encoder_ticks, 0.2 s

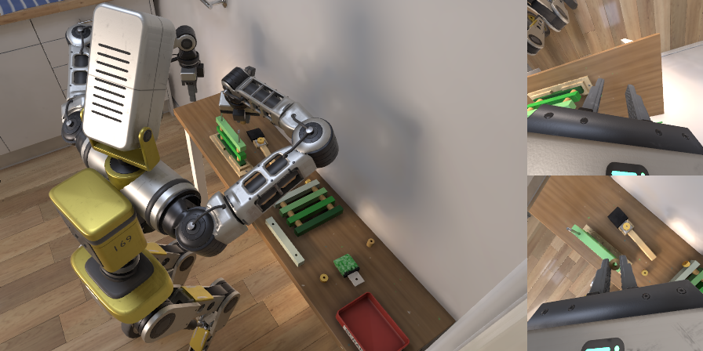R joints 116 19 -98 104 -85 69 51, 433 35 205, 34 24 -91, 59 -81 0, 17. L joints 121 54 -121 95 107 -84 -11, 461 304 140, 0 0 -100, 72 69 0, 38. Torso joints 334. Base. Camera -201 -595 973, 50 43 -76, 67 -74 2
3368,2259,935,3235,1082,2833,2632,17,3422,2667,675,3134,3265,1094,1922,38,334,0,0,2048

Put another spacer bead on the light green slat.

3345,2144,950,3130,1079,2822,2601,0,3422,2667,675,3133,3265,1094,1922,38,334,0,0,2048
